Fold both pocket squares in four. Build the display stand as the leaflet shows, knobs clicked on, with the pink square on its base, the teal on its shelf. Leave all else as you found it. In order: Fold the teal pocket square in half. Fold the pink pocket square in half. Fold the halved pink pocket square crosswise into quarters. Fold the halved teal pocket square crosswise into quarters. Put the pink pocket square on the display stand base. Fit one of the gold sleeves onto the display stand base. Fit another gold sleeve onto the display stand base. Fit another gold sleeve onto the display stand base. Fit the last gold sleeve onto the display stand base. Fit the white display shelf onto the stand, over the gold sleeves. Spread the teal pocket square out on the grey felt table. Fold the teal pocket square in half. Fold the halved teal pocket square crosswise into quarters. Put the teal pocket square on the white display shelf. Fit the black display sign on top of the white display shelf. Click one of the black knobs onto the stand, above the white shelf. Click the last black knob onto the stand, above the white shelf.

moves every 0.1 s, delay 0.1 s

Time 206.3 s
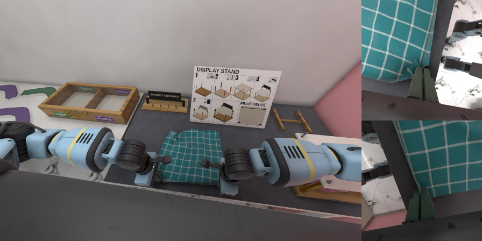C550 R540644285500600500514500599002e614567275 L477643291524597496486500401001e388573294 E508550

R500500500
hold
L500500500500500500520
hold
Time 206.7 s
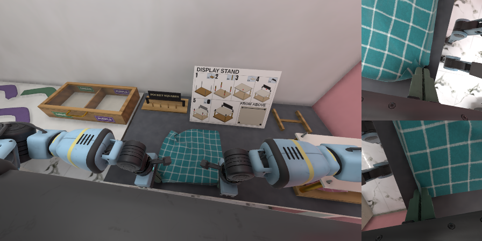C550 R540644285500600500514500599002e613567275 L477644291524597496486500401004e388574294 E508550

hold
hold
L500499500
L500494498
L501488497500500501500e502493505
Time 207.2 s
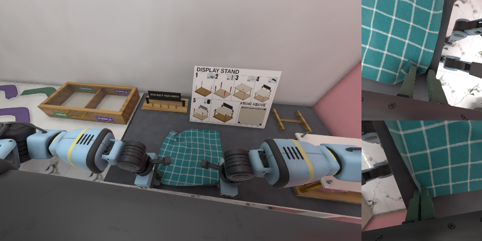C550 R540644285500600500514500599002e613567275 L477643291524597496486500401021e388574294 E508550

L507485499501500505500e515493514
L512484502502500510500
L514485504502500511500
L512489504501500510500
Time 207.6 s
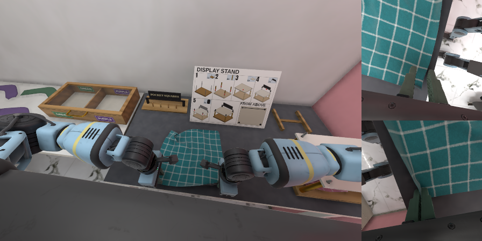C550 R540644285500600500514500599002e613567275 L481637291514599499486501401021e395571299 E508550

L506494503501500506500
hold
hold
hold
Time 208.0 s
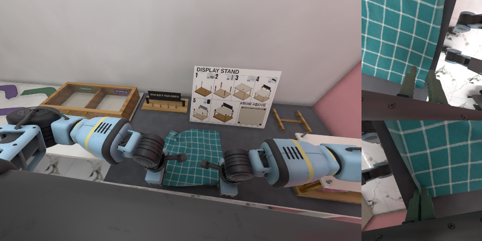C550 R540644285500600500514500599002e613567275 L483634292507600500486501401021e403570304 E508550

hold
R500500500500500500520
hold
hold
hold
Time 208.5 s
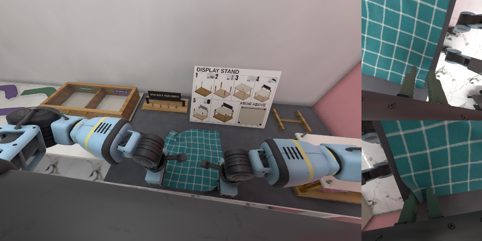C550 R540644285500600500514500599021e613567275 L483634292507600500486501401021e403570304 E508550

R500499500 L501500501500500500503
R500492498 L501499507500501500500
R500484500500500500509 L501498515500502501507
R501479516 L502497527500502501500
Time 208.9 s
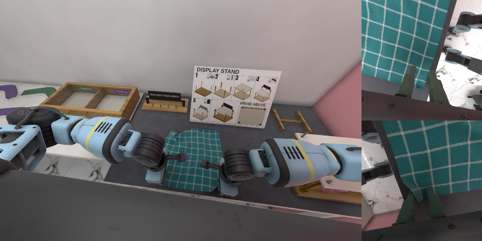C550 R540643285500600500514500599022e614567275 L483634293507600500486501401024e403570304 E508550

R503478535500500500510e499480508 L503496536499503501506
R504482545e496480509 L503495541500503502500
R504487548499500500504 L503496541500503502505
R504492548500500501500 L503497540500503501500
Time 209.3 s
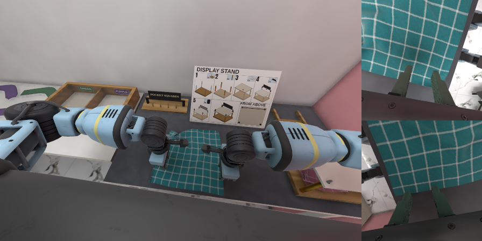C550 R541634297500600500514500599039e613559278 L484632307505600499482500402037e405566306 E508550

R505497549500500501503 L504500540500504500504
R505501550500500501500 L505500541501504500500
R505504549 L505501541501503500504e515494507
R505505549501500501500 L505502541501503500500
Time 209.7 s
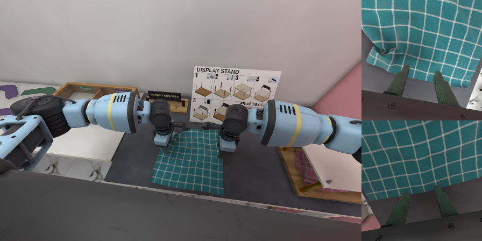C550 R544632319499600499514501599046e608558282 L486632325504600498476499403046e410564309 E508550

R505504549501500501505e479501513 L506503541501503500504
R505505549501500501500e475501514 L506503541500503500500
R505504548501500501500 L505503539501503500500
R504504539500500501500 L504502532501503500500
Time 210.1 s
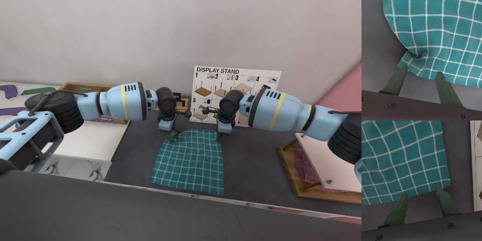C550 R546634341497600500513501599051e599559288 L489633343503600498472499404054e418563311 E508550

R503503527 L503502522
R501502514 L502501512
hold
R500500500501501500500
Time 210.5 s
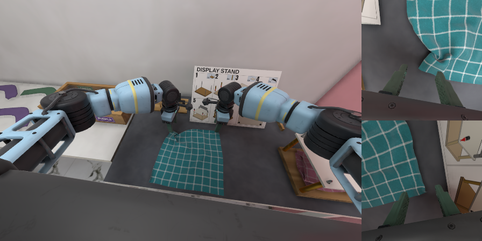C550 R547635354497600499513501599051e589561291 L490633353503600498469499405054e425564312 E508550

hold
L499500500
hold
hold
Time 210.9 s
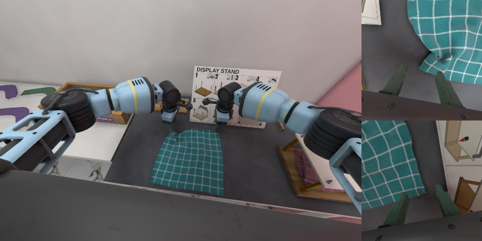C550 R547635354497600500514500599051e590561291 L490633353503600498469499405054e425564312 E508550

R501506498500500500484 L501506498500500500481
R502515495 L501517494
R502521493 L501524492
R501520495 L501522494
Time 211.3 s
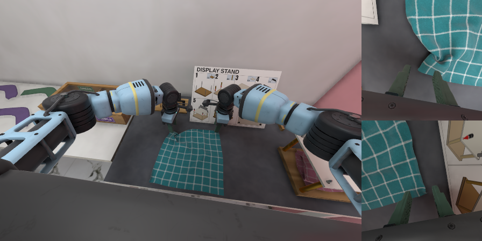C550 R548638353497600500514500599035e590563291 L490637352503600498469499405036e425565312 E508550

R501517497 L500518497
R500513499 L500514498
R500508500 L500508499
R500505500 L500505500
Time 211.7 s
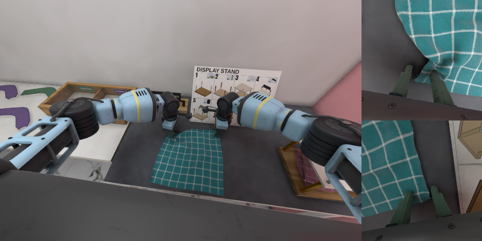C550 R548646351496600500514500599035e590567290 L490645351503600498469499405035e426570311 E508550

R500503500 L500504500
hold
hold
R500503499500500500493 L500504499500500500493
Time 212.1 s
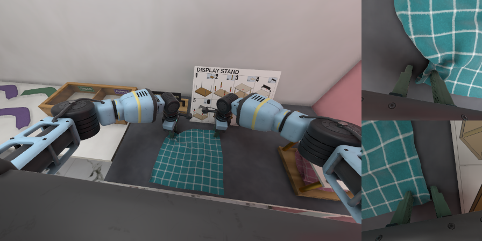C550 R548646352497600500514500599034e589567290 L490646351503600498469499405035e426570311 E508550

R500503497 L499504497
R500503497500500500490 L499503496500500500487
R500502497500500500490 L499503497
R500502498500500500493 L499503497500500499490
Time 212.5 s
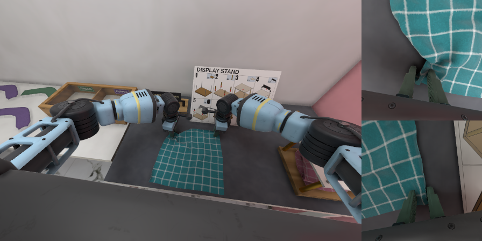C550 R548646350497600500514501599018e590567290 L490646350503600498469499405021e425570311 E508550

R500503496 L499503496500500499490
R500503496500500500496 L498503496500500500496
R500502495 L498503495
R500503496500500500495 L498503496
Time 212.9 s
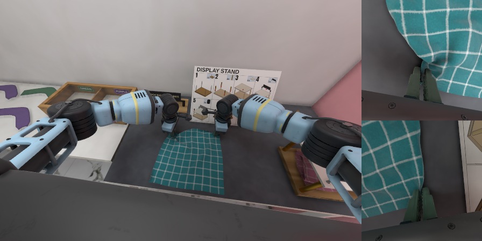C550 R547646349497600500514501599004e591567289 L490645348503600498469499405008e424570311 E508550

R500503495 L498503495
L498503495
R500503497
hold
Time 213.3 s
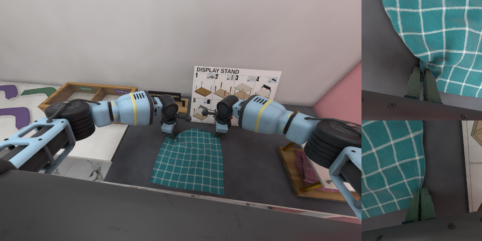C550 R547646348497600500514500599002e592567289 L489645347503600498469500405008e422570310 E508550

hold
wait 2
R502494496 L497495498500499500500
R504485493500501500500 L493486497500497500500
R506475493501502500500 L491476498500495500500
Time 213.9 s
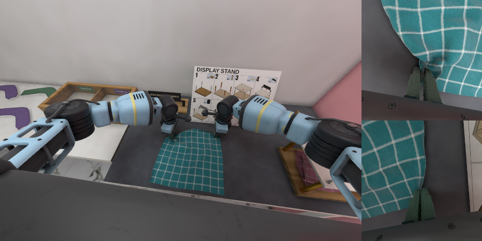C550 R548646346497600500514501599002e593567288 L489645346503600498470499405008e421570310 E508550

R506473492500502500500 L491474497500494500500
R505475493 L492478497500495500500
R504482495499501500500 L494483498500496500500
R502490497 L497491499
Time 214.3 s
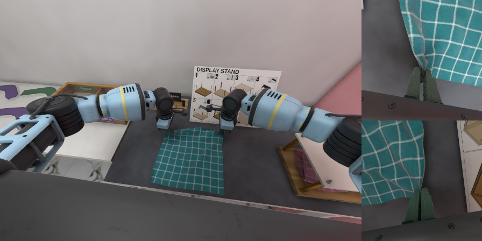C550 R550635343497600501516500599002e600561286 L485635345503600499477500403008e415565310 E508550

L499497500
hold
hold
hold
hold
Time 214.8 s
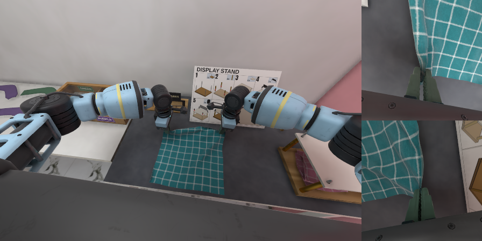C550 R550632343497600500517500599002e601560286 L484632345503600499479500402008e414564310 E508550

L499501500
L496501500
L494500500
L494500500
L495500500
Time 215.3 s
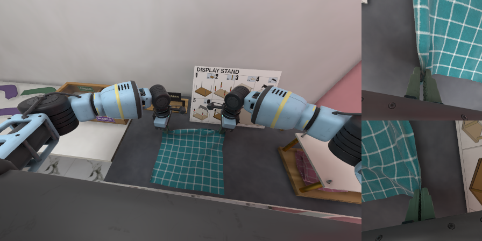C550 R550632343497600500517500599002e601560286 L482632345503600499479500402008e413564310 E508550

L494501500
L494501500
L494500500
L495500500
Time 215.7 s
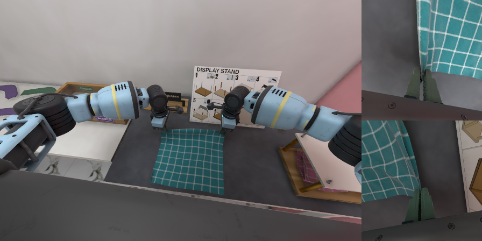C550 R550632343497600500517500599002e601560286 L480632345504600499479500402008e411564309 E508550

L494500500
L493500501
L493500501
L496500500500500500495
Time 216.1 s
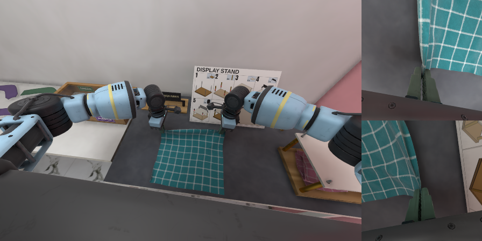C550 R550632342497600500517501599002e601560286 L477632345503600499479500402005e408564308 E508550

hold
hold
hold
hold
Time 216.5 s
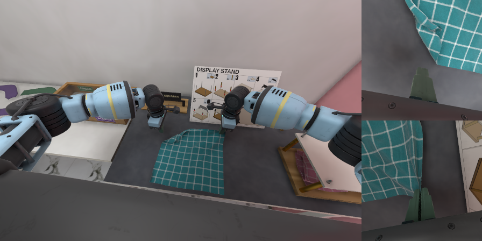C550 R550632343497600500517500599002e601560286 L476632345503600499479500402000e408564308 E508550

hold
hold
hold
hold
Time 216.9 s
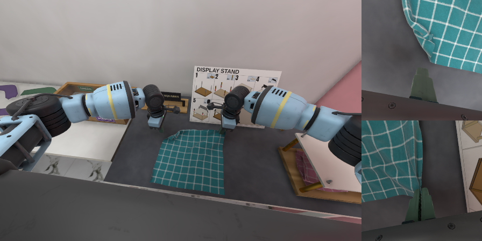C550 R550632343497600500517500599002e601560286 L476632345503600499479500402000e408564308 E508550

hold
L501500500500500500514
L506499500500502500500
L511498501500504500530
L516498502500505500500
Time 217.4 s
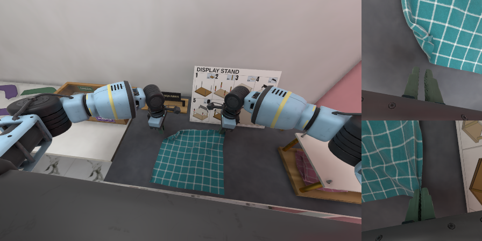C550 R550632343497600500517500599002e602560286 L477632345503600499478500402014e409564308 E508550

L518497502500506500527
L519497501500507500500
L518497501500507500521
L516498501500506500500
